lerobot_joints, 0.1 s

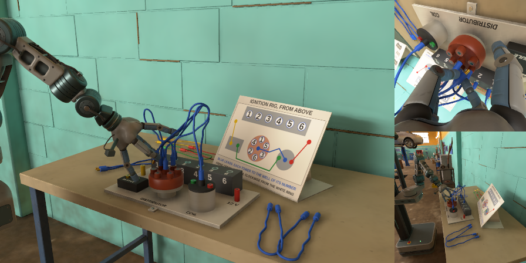R joints -51 99 19 121 -12 -4 -103, 557 -201 135, 61 -37 -70, 51 86 0, 9, tips 0 -14 156, 97 0 156, 0 14 156, -95 0 157. Torso joints 575. Base. Camera -203 -1076 529, 71 65 -27, 67 -74 -2
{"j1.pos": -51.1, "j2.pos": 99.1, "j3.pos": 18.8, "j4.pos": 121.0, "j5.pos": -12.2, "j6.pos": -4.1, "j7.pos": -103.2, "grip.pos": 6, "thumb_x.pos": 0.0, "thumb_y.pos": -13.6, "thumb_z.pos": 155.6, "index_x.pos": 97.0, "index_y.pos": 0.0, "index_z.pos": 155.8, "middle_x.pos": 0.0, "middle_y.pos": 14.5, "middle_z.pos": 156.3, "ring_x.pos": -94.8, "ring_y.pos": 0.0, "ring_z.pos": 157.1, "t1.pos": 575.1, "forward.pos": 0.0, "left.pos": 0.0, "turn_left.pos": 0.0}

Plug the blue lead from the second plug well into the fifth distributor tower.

{"j1.pos": -51.3, "j2.pos": 100.1, "j3.pos": 19.5, "j4.pos": 121.7, "j5.pos": -13.7, "j6.pos": -6.4, "j7.pos": -105.1, "grip.pos": 0, "thumb_x.pos": 0.0, "thumb_y.pos": 2.6, "thumb_z.pos": 146.2, "index_x.pos": 97.0, "index_y.pos": 0.0, "index_z.pos": 155.8, "middle_x.pos": 0.0, "middle_y.pos": -11.4, "middle_z.pos": 139.4, "ring_x.pos": -97.7, "ring_y.pos": 0.0, "ring_z.pos": 155.7, "t1.pos": 575.0, "forward.pos": 0.0, "left.pos": 0.0, "turn_left.pos": 0.0}
